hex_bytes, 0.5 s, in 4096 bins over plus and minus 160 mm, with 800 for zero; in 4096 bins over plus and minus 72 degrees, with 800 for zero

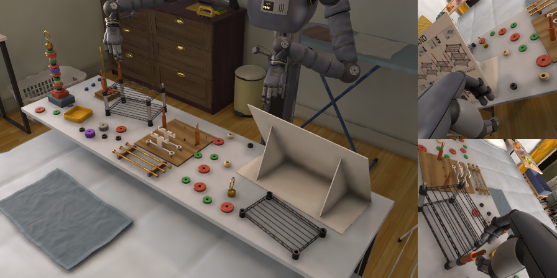R -410 747 1747, 1 100 -2, 12 -2 -99, 27, tips 15 26 124, 24 68 125, 7 69 125, -10 40 65, -21 39 59. L 247 806 1462, 0 100 0, 34 0 94, 28, tips 15 -25 124, 24 -68 125, 6 -68 125, -10 -40 66, -21 -39 60. Base. Camera 982, 0 57 82, 100 0 0

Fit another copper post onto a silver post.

B0FBE67468037FF800B7C800800800800800800800800800800800800800800800800800800800800800B54800800800800800800800800800800800800800800800800800800
